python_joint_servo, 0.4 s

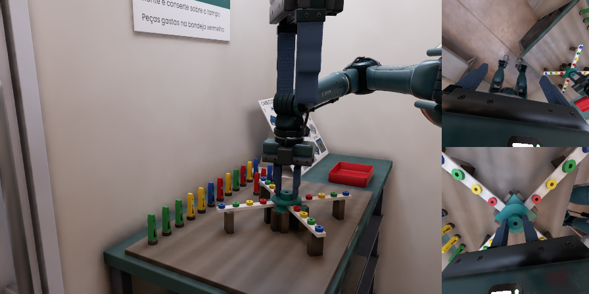R joints 97 80 -107 124 -95 81 155, 351 -342 95, 0 0 -100, -93 36 0, 29. L joints 141 13 -118 87 -40 84 -121, 416 34 362, 0 0 -100, 0 -100 0, 110. Torso joints 455. Base. Camera 492 433 387, 2 -97 -23, -100 -1 -1
right.servo_j([1.688, 1.399, -1.866, 2.156, -1.659, 1.411, 2.701])
right.gripper.move(0.029)
left.servo_j([2.467, 0.234, -2.054, 1.525, -0.696, 1.474, -2.116])
left.gripper.move(0.110)
torso.move(0.455)
base.move(0.000, 0.000, 0.000)

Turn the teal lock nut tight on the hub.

right.servo_j([1.686, 1.400, -1.864, 2.156, -1.659, 1.410, 2.714])
right.gripper.move(0.039)
